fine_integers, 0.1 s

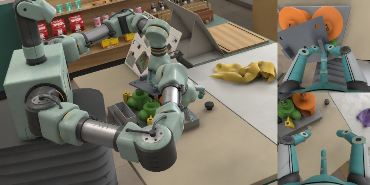R 500 -67 210, 32 55 -77, 74 -65 -16, 77, tips 0 -46 147, 41 24 147, -40 23 147. L 444 160 176, -2 9 -100, 70 -71 -8, 5, tips 0 10 144, 2 -11 143, -9 -5 142. Base. Camera 231 -1276 950, 8 88 -48, 98 -15 -12
50043,-6688,21022,-24192,-10196,-7492,7716,0,-4610,14671,4082,2353,14654,-4035,2314,14662,44410,15978,17582,-28245,-11602,-185,494,0,984,14409,249,-1096,14286,-920,-468,14189,0,0,0

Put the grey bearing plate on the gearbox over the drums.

50021,-6657,21027,-24201,-10203,-7485,7731,0,-4605,14674,4048,2341,14651,-4015,2312,14658,44313,15957,17543,-28277,-11477,-310,2712,0,-2116,11909,-1659,2717,11075,1280,-268,12889,3,2,-4
